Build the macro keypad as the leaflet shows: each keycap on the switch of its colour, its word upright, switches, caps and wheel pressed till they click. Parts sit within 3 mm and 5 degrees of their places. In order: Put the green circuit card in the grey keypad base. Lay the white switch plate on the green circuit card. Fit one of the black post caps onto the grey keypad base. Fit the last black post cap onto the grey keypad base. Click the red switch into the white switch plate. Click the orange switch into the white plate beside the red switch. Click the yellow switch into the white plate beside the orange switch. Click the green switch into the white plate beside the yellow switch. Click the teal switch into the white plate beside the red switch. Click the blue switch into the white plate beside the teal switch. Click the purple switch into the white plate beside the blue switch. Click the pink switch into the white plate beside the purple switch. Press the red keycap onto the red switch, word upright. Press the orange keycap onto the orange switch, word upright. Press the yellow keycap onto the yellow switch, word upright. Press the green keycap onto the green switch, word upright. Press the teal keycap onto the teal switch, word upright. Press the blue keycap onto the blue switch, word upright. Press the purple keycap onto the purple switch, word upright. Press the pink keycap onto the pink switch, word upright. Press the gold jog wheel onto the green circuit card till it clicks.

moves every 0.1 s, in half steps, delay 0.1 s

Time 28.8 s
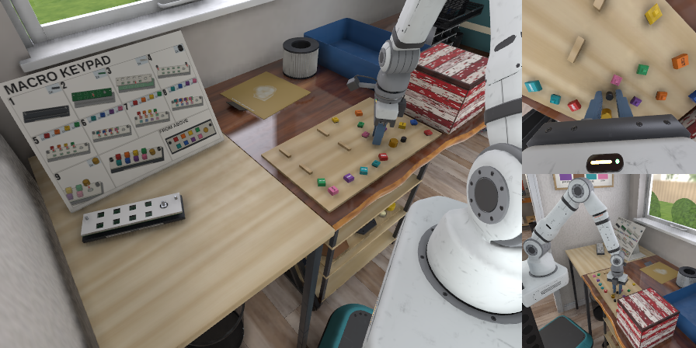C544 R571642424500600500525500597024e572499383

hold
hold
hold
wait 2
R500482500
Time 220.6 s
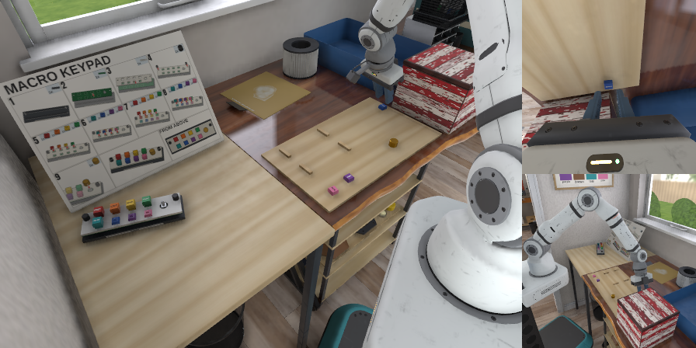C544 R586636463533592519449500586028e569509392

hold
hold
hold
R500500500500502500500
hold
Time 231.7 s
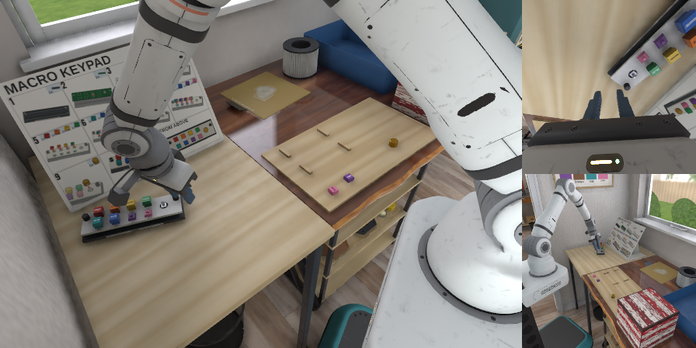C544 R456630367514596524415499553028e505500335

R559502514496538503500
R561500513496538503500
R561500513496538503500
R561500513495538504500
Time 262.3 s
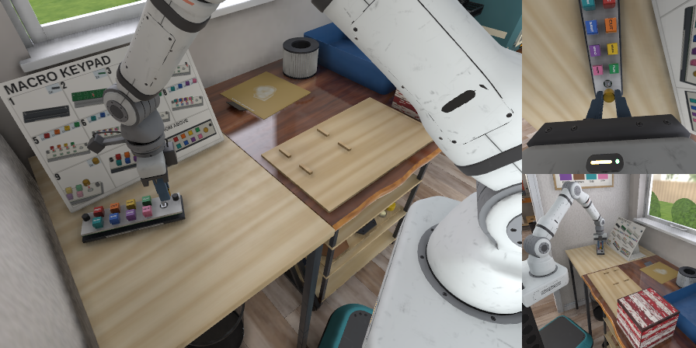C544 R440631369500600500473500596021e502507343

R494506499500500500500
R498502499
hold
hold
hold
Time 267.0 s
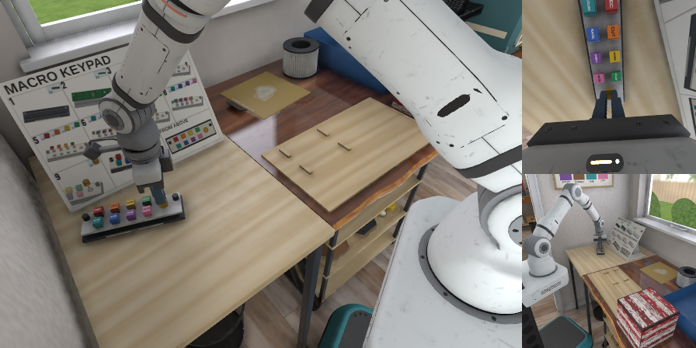C544 R439634369500600500474500597008e500509343

R499518502
R499522502
R499526502
R499526502
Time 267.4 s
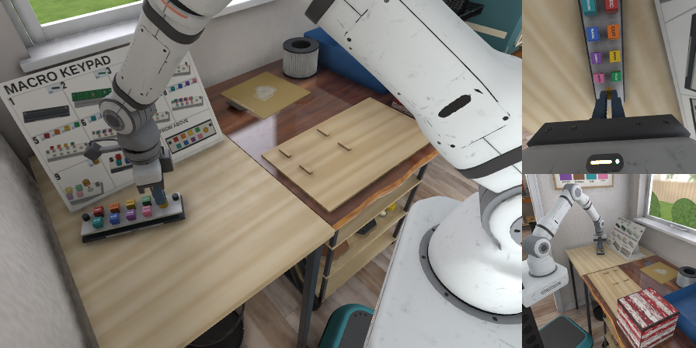C544 R439634369500600500474500597008e500509343

hold
hold
R499510502
R499488502500500500540
R500454500500502500540
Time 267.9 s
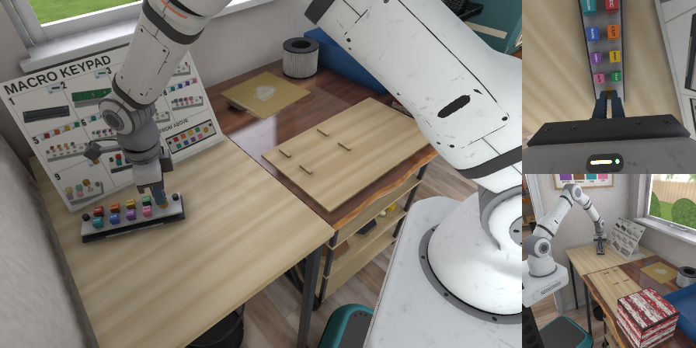C544 R439634369500600500474500597009e500509343

R500420500500502500540
R501406498500500500540
R500412500500498500533
R500426500
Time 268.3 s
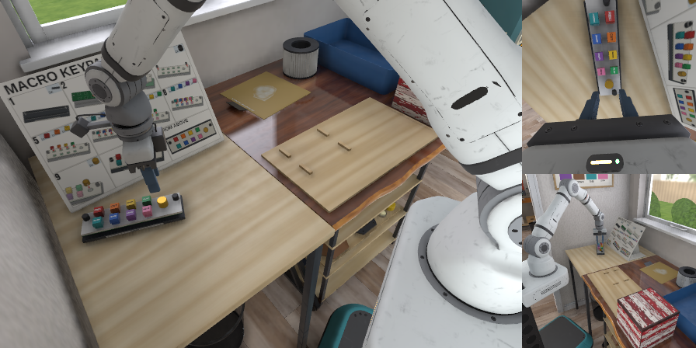C544 R439616369500600500474500597045e507500340

R502442501500500500500
R500462500
R500476500
R501488498
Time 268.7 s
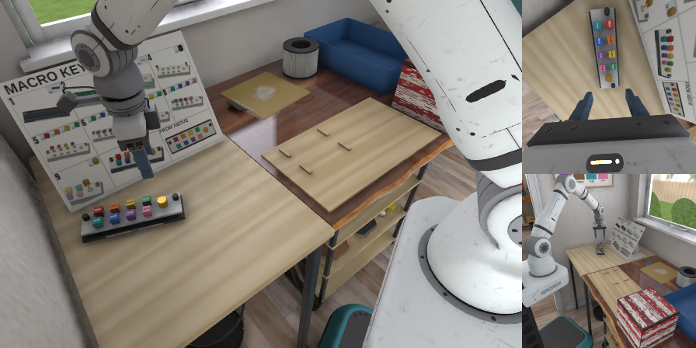C544 R439607369500600500474500597060e511496338

hold
hold
hold
hold
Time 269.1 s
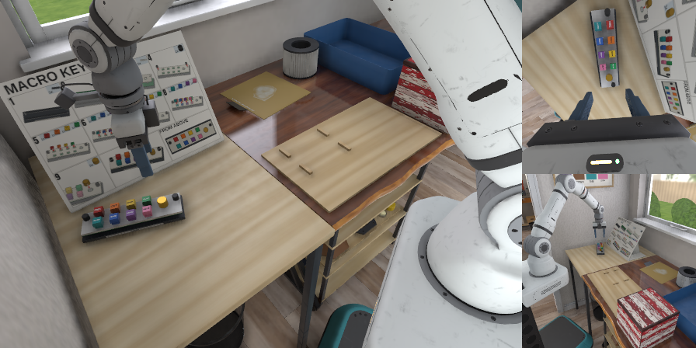C544 R439607369500600500474500597060e511496338

hold
hold
hold
hold
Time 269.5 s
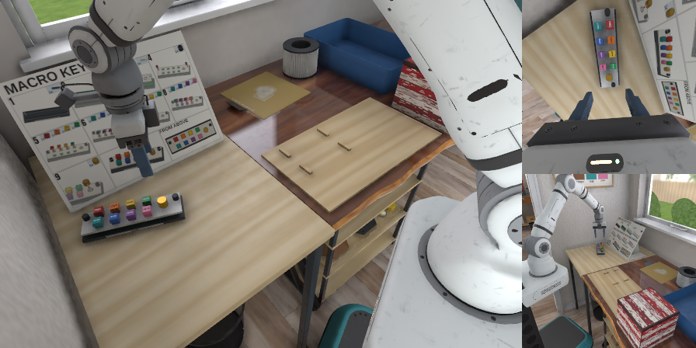C544 R439607369500600500474500597060e511496338

done
